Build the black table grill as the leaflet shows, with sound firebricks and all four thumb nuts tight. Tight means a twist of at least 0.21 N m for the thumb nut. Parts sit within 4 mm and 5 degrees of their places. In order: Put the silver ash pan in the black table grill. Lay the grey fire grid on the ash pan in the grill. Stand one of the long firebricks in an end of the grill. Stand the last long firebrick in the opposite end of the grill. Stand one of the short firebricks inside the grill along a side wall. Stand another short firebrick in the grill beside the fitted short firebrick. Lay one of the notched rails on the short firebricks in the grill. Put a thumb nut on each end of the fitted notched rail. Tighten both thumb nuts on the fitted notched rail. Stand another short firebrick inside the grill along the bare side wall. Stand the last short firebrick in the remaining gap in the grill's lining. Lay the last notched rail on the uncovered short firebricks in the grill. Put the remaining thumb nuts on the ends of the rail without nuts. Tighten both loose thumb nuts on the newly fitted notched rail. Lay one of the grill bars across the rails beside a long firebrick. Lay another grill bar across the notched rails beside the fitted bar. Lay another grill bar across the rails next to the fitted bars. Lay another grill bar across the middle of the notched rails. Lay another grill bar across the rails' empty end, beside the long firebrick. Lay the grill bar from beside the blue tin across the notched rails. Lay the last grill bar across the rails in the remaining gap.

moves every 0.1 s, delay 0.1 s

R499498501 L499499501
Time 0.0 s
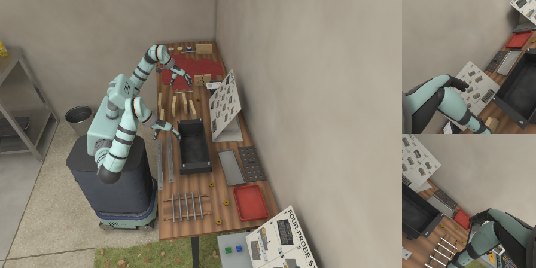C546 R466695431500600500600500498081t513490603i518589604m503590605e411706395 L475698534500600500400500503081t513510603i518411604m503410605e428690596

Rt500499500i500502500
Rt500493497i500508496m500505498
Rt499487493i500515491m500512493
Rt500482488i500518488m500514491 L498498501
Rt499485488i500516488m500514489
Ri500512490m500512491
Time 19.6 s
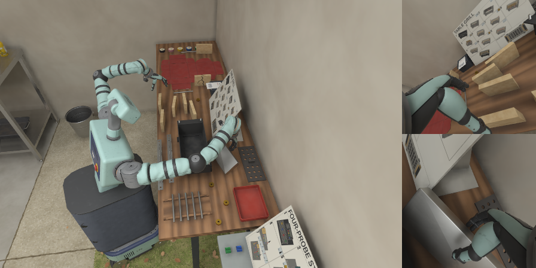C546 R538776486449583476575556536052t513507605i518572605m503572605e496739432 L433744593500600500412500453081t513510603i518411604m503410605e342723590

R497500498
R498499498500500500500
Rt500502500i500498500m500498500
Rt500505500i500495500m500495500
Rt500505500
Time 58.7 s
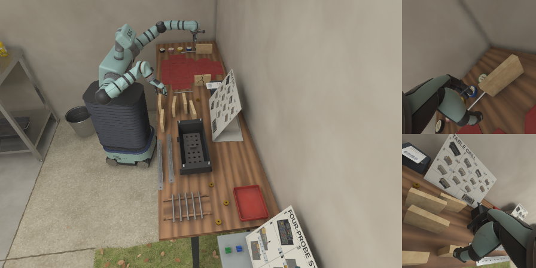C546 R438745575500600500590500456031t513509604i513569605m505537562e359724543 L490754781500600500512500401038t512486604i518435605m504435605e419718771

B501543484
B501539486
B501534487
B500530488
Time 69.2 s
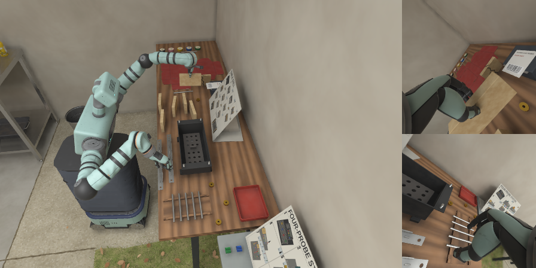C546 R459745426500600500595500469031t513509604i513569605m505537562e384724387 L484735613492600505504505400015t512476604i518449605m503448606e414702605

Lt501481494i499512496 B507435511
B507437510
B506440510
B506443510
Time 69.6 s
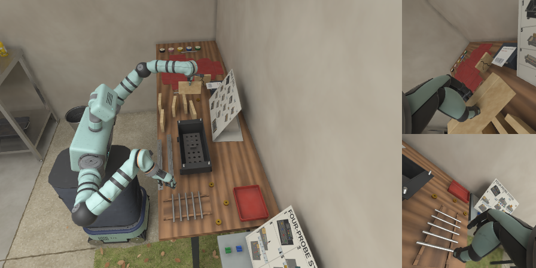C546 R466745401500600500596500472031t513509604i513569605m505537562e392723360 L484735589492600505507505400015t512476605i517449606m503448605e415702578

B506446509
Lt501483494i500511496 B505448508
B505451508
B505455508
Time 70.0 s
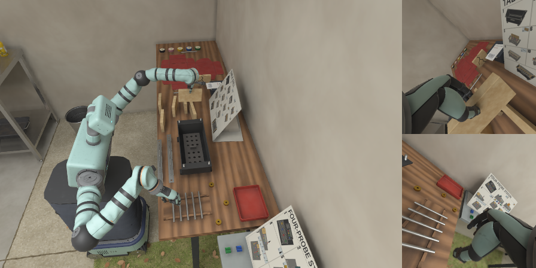C546 R472745381500600500597500475031t513509604i513569605m505537562e399724337 L485735570491600504510505401015t512476604i518449606m503448605e416702556

B504458507
Lt502480493i499512495 B503462506
Lt502479493i499513495m500507497 B503466505
Lm500508497 B503470505
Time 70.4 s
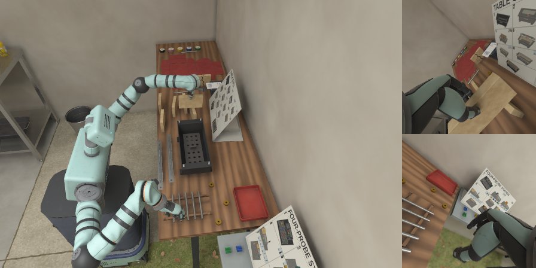C546 R477745366500600500597500477031t513509604i513569605m505537562e406724320 L487735555491600504512505401015t512476604i518449605m503448605e418702539

Lt502478492i499514495 B503473505
B503477504
B502481503
Lt502480493i500513495m501507497 B501486502
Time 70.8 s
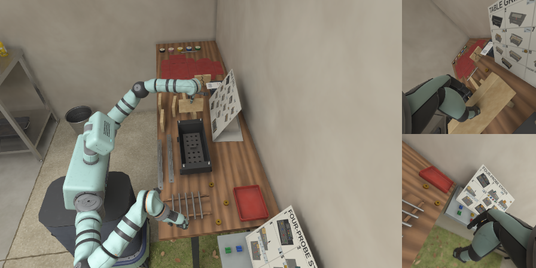C546 R481745357500600500598500478031t513509604i513569605m505537562e410724309 L488735546491600504514505401015t512476604i517449606m503449606e419702529

B501490502
Lt502482494i500512496 B501494501
Lt502483495i499511496m501506497
hold
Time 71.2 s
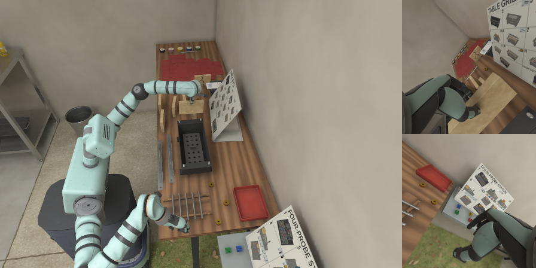C546 R482745354500600500598500478031t513509604i513569605m505537562e412723304 L488735542491600504514505401015t513476604i518449606m503449606e420702524

Lm500506497
Li499510496
hold
hold
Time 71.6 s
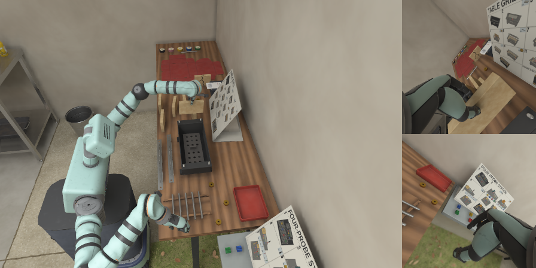C546 R482745354500600500598500478031t513509604i513569605m505537562e412724304 L488735543491600504514505401015t513476605i517449606m503449605e420702524

hold
Lt501481494i500512496
hold
hold
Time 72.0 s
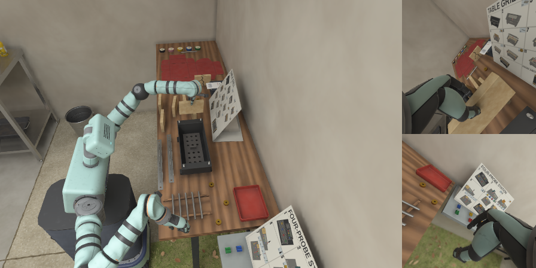C546 R482745354500600500598500478031t513509604i513569605m505537562e412724304 L488735543491600504514505401015t513476605i518449605m503449605e420702524

L498496486
L498495471
L498495459t501483494i499511496e505487476
L498498453
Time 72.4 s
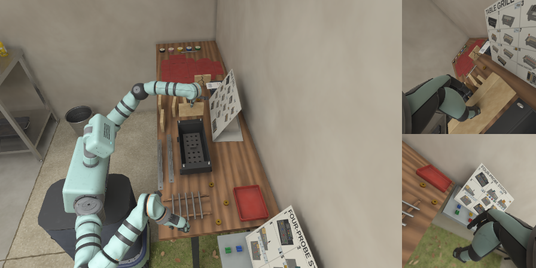C546 R482745354500600500598500478031t513509604i513569605m505537562e412724304 L488735535491600504514505401015t513476605i518449606m503448605e420700522

L498507462
L498515478
L498511492t502480493i499512495m501507497
Li499513495
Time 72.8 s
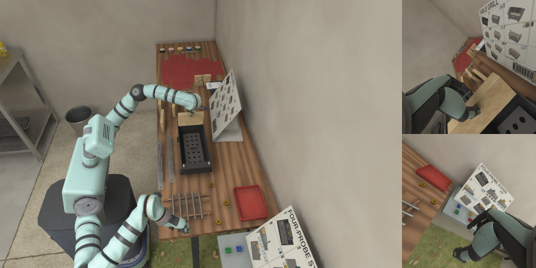C546 R482745354500600500598500478031t513509604i513569605m505537562e412723304 L488739520491600504514506401015t513476604i518449606m503448605e421697514

Lt502479493m501508497
Lt502478492i499514494
hold
hold
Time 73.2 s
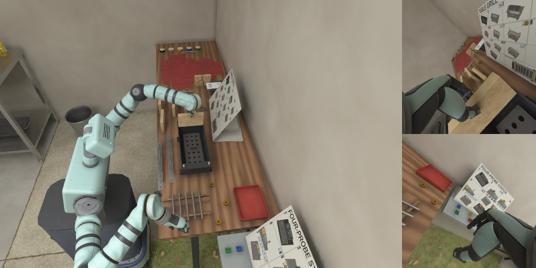C546 R482745354500600500598500478031t513509604i513569605m505537562e412723304 L488740521491600504514505401015t513476604i517449605m504449606e421697514

Li500513495
L499497501
hold
hold
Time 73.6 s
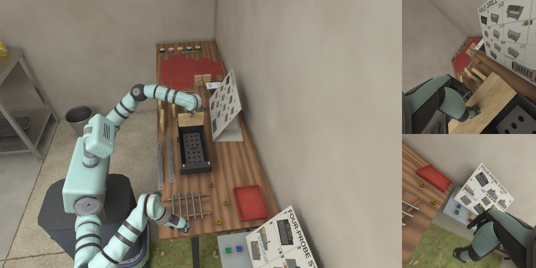C546 R482745354500600500598500478031t513509604i513569605m505537562e412723304 L488740521491600504514505401015t513476604i518449605m504449606e421697514

L499498500501501503500t502479492
L499499501502502505500
L499501501502502504500t502480493
L498503501
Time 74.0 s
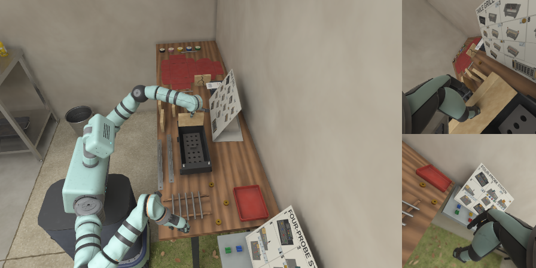C546 R482745354500600500598500478031t513509604i513569605m505537562e412723304 L488740521487599506512508401015t513476604i518449605m504449606e423697513

L498503501
L499501501
L500500500
L501499500
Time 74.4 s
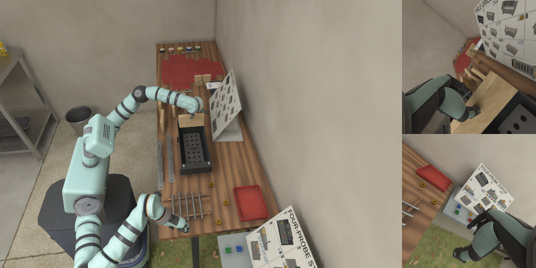C546 R482745354500600500598500478031t513509604i513569605m505537562e412723304 L488743521486599507511508401015t513476604i518449605m504448606e423698513

L500500500500500499500
L498502500
L497503501500500498500
L496504501501500497500
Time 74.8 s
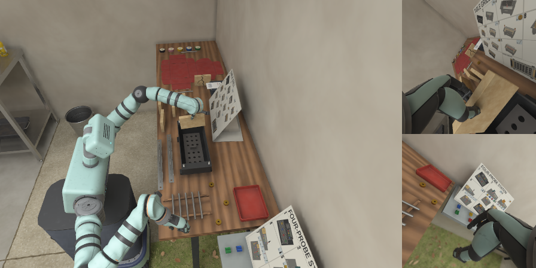C546 R482745354500600500598500478031t513509604i513569605m505537562e412723304 L489744521487599507511508401015t513476604i518449605m504448606e424699514

L494508501502500496500i499512496
L493513500504500496500
L495522501506500498500t503481494
L498529502507500500500t504481494
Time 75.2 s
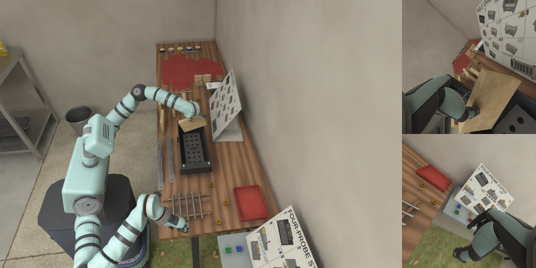C546 R481745354500600500598500478031t513509604i513569605m505537562e412723304 L487750521493599512512512401015t511476604i517449605m504448606e422699517

L500530501
L501531501
L500524502t505479493i500514495m499510496
L499516503t505478492i500515494m499511495
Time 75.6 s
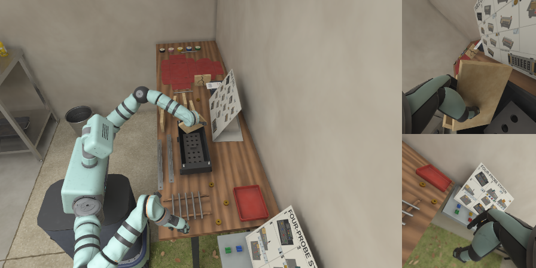C546 R481745353500600500598500478031t513509604i513569605m505537562e412723305 L487760521493598517511518402014t512475604i517448605m504448606e424702517

L499510502t505477492i499516494e504508503
Lt503476491i499516493m501510496e504508503
Lt504475490i499517493
Li499518493m501511496
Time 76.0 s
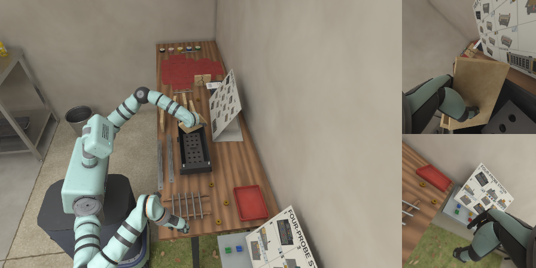C546 R481745353500600500598500478031t513509604i513569605m505537562e412724305 L487761522493598517511518402014t511474604i518448605m503447606e425704518

L499507501t504473489i498519492m500512495
L499503501i498520492
L498499502
L497499503i503519492
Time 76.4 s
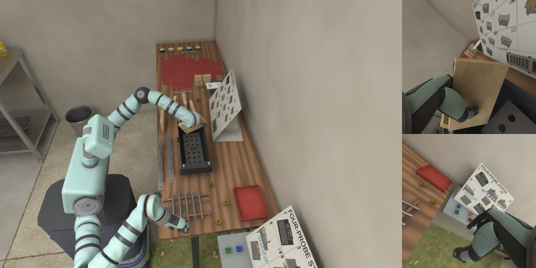C546 R482745354500600500598500478031t513509604i513569605m505537562e412724305 L487761522492598517511517402014t510474604i513448605m502447606e425704518

L497500503t505474490i504518493m501511496
L497502502t505476491i504517493m501510496
L498505501t504478492i502516494m501509496
L499507501t503480492i499514494
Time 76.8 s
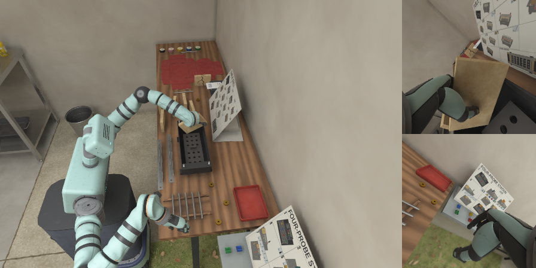C546 R481745354500600500598500478031t513509604i513569605m505537562e412724304 L487761522493598516512517402014t512475604i518448606m502447606e424703518

L499508501t503481494i498514495m501508497
hold
Lt504476491i500518493m501511496
Lt504474489i500520492m501512495
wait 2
L500503501
